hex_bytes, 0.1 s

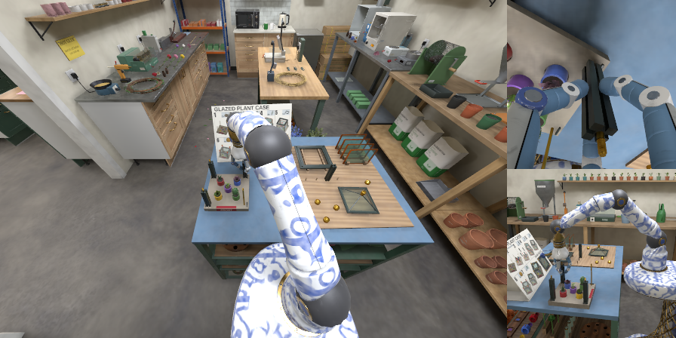R -46 608 544, 7 100 -1, 100 -7 0, 16, tips 0 -12 146, 15 9 146, -16 9 146. Base. Head 0 49. Camera 1605, 0 75 66, 100 0 0

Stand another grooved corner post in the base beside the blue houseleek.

8007FF809800800800FF4800800800800800800800800800800800800800800
